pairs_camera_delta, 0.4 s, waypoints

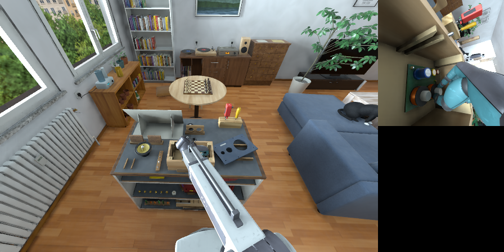R 100 221 947, 31 88 37, 73 -47 50, 0, tips 15 32 122, 16 60 122, 7 33 71, -8 29 65, -17 31 57. Base. Camera 879, 0 -73 -69

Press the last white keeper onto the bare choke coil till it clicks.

position x=+0 y=+0 z=+0 thumb thumb_x=+0 thumb_y=+0 thumb_z=-1 index index_x=+0 index_y=+1 index_z=+0 middle middle_x=+0 middle_y=+0 middle_z=+1 ring ring_x=+0 ring_y=+0 ring_z=+0 little little_x=+0 little_y=+1 little_z=+0 | base forward=+0 left=+0 turn_left=+0.0
